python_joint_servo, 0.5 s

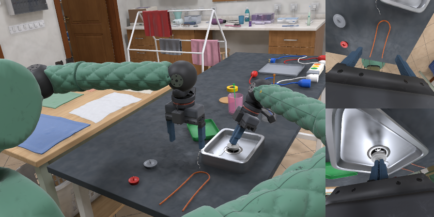R joints 93 40 -96 77 -57 84 -88, 882 -199 57, -27 42 -87, -84 -55 0, 2. L joints 102 20 -89 108 102 -92 77, 645 -108 173, 0 0 -100, -19 -98 0, 95. Torso joints 530. Camera -144 -438 646, 82 42 -39, 41 -91 -10
right.servo_j([1.624, 0.690, -1.680, 1.352, -0.999, 1.470, -1.537])
right.gripper.move(0.002)
left.servo_j([1.777, 0.345, -1.548, 1.879, 1.774, -1.601, 1.352])
left.gripper.move(0.095)
torso.move(0.530)

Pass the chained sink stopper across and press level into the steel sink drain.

right.servo_j([1.606, 0.694, -1.681, 1.356, -1.010, 1.455, -1.544])
right.gripper.move(0.000)
left.servo_j([1.776, 0.345, -1.548, 1.878, 1.774, -1.601, 1.351])
